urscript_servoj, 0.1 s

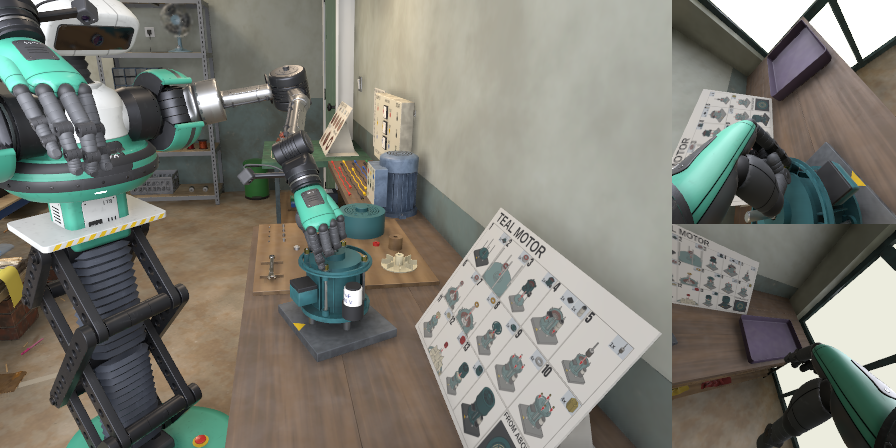R joints 109 61 -70 114 -99 95 -129, 461 -217 423, 0 0 -100, 100 0 0, 96, tips 15 -12 123, 21 106 124, 4 106 125, -13 107 122, -28 104 102. L joints 111 48 -117 104 69 -43 32, 551 140 175, 10 14 -99, -84 55 -1, 0, tips 22 -44 81, 16 -58 127, 6 -44 74, -10 -40 66, -22 -38 60. Torso joints 307. Base. Camera 1042 -464 539, -56 75 -35, 80 60 0
servoj([1.9043, 1.0589, -1.2265, 1.9827, -1.7310, 1.6560, -2.2549]) # right
rq_move(0) # right
set_thumb([0.015, -0.012, 0.123]) # right
set_index([0.021, 0.106, 0.124]) # right
set_middle([0.004, 0.106, 0.125]) # right
set_ring([-0.013, 0.107, 0.122]) # right
set_little([-0.028, 0.104, 0.102]) # right
servoj([1.9290, 0.8390, -2.0442, 1.8233, 1.2063, -0.7497, 0.5576]) # left
rq_move(255) # left
set_thumb([0.022, -0.044, 0.081]) # left
set_index([0.016, -0.058, 0.127]) # left
set_middle([0.006, -0.044, 0.074]) # left
set_ring([-0.010, -0.040, 0.066]) # left
set_little([-0.022, -0.038, 0.060]) # left
set_torso([0.307])
set_base([0.000, 0.000, 0.0000])

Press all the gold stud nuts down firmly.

servoj([1.9361, 0.8834, -2.0548, 1.8367, 1.1944, -0.7605, 0.5458]) # left
set_thumb([0.021, -0.044, 0.081]) # left
set_index([0.017, -0.043, 0.123]) # left
set_middle([0.006, -0.044, 0.075]) # left
set_little([-0.022, -0.038, 0.059]) # left
set_base([0.000, 0.000, -0.0004])
